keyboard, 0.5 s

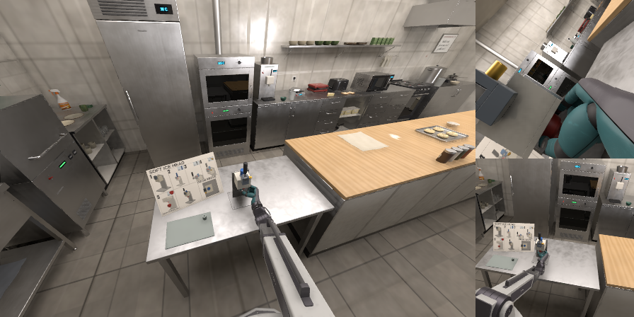R 38 728 692, -81 -14 57, 58 1 82, 16, tips 15 19 122, 15 69 123, 7 32 73, -8 28 66, -17 31 57. Base. Camera 876, 0 59 80, 100 0 0

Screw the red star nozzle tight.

> a1 f1 thumb -2 -18 5 index -3 19 4 middle 0 1 1 ring 0 0 2 little 0 -1 0
